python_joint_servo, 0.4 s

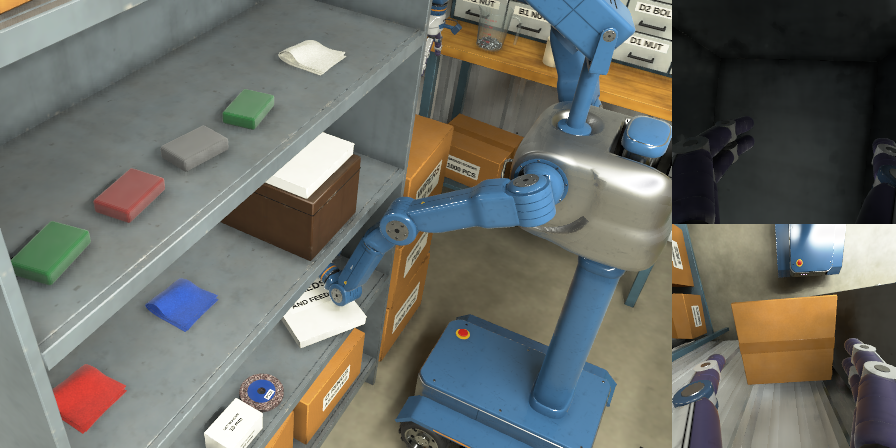R joints 161 0 81 0 -79 -90, 547 -225 579, 0 0 -100, 0 100 0, 126, tips 0 -75 146, 12 74 147, -12 74 147. L joints 67 7 47 -23 87 10, 713 226 153, 93 -30 23, 22 -7 -97, 122, tips 0 98 131, 12 -41 146, -12 -41 146. Torso joints 641. Camera -98 1558 1492, 35 -69 -64, -87 -49 6
right.servo_j([2.810, 0.000, 1.411, 0.000, -1.382, -1.571])
right.gripper.move(0.126)
right.move_thumb(0.000, -0.075, 0.146)
right.move_index(0.012, 0.074, 0.147)
right.move_middle(-0.012, 0.074, 0.147)
left.servo_j([1.163, 0.126, 0.827, -0.400, 1.525, 0.175])
left.gripper.move(0.122)
left.move_thumb(0.000, 0.098, 0.131)
left.move_index(0.012, -0.041, 0.146)
left.move_middle(-0.012, -0.041, 0.146)
torso.move(0.641)

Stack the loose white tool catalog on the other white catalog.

left.servo_j([1.111, 0.074, 0.655, -0.382, 1.301, 0.198])
left.move_thumb(0.000, 0.098, 0.130)
